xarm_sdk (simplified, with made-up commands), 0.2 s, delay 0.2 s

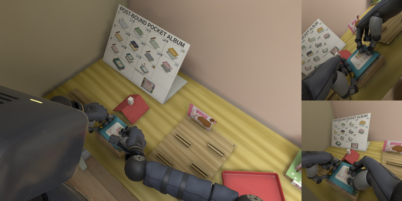R 406 103 89, 8 70 -71, 100 -9 1, 8, tips 15 35 124, 23 58 126, 6 59 125, -10 40 66, -21 39 60. L 414 198 68, 0 -1 -100, -87 50 0, 13, tips 18 -27 106, 17 -67 108, 6 -43 74, -10 -41 65, -22 -39 59. Base. Camera 61 -177 896, 54 26 -80, 45 -89 2
right.set_servo_cartesian([405.6, 103.0, 88.7, 179.0, -44.8, 85.3])
right.set_gripper_position(74)
right.move_thumb(15.0, 35.1, 124.0)
right.move_index(23.4, 58.2, 125.7)
right.move_middle(6.4, 58.6, 124.5)
right.move_ring(-9.8, 40.4, 66.4)
right.move_little(-21.3, 39.4, 59.9)
left.set_servo_cartesian([413.8, 197.7, 68.2, -179.9, -0.3, -120.1])
left.set_gripper_position(115)
left.move_thumb(17.7, -27.3, 106.4)
left.move_index(17.2, -67.2, 107.6)
left.move_middle(6.1, -43.5, 74.0)
left.move_ring(-9.7, -40.6, 65.3)
left.move_little(-21.6, -39.1, 59.1)
base.move(0.0, 0.0, 0.0)

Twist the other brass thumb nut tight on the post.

right.set_servo_cartesian([405.3, 102.5, 84.6, 179.7, -44.7, 84.6])
right.set_gripper_position(87)
right.move_thumb(15.0, 35.0, 124.0)
right.move_index(23.3, 58.1, 125.0)
right.move_middle(6.3, 62.2, 126.3)
right.move_ring(-9.8, 40.4, 66.7)
right.move_little(-20.8, 39.4, 59.7)
left.set_servo_cartesian([413.1, 195.8, 66.9, -179.9, -0.3, -120.2])
left.set_gripper_position(118)
left.move_thumb(17.6, -27.4, 106.4)
left.move_index(17.2, -67.1, 107.6)
left.move_middle(6.1, -43.7, 74.2)
left.move_ring(-9.7, -39.8, 65.9)
left.move_little(-21.3, -39.3, 58.8)
